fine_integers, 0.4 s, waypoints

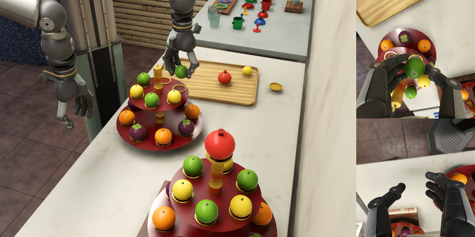R 419 -286 984, -1 0 -100, -54 84 1, 44, tips 0 -31 145, 23 29 146, 0 30 146, -23 29 146. L 444 76 1029, 0 0 -100, 97 23 0, 41, tips 0 28 145, 23 -24 146, 0 -30 147, -23 -23 146. Base. Camera 1198 -473 1585, -63 45 -63, 58 82 0
41893,-28560,98425,8872,-30079,-64,4375,0,-3138,14462,2303,2932,14646,0,3007,14645,-2303,2931,14641,44386,7622,102915,19448,24634,-28,4090,0,2829,14476,2303,-2350,14569,0,-3032,14685,-2303,-2307,14599,0,0,0

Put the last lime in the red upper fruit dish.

41893,-28534,98442,8871,-30082,-46,4393,0,-3139,14471,2303,2925,14639,0,3053,14638,-2303,2926,14634,44651,6226,102340,19563,24546,-30,2592,0,2379,14394,2303,-2428,14536,0,-2320,14570,-2303,-2329,14599,4,11,3
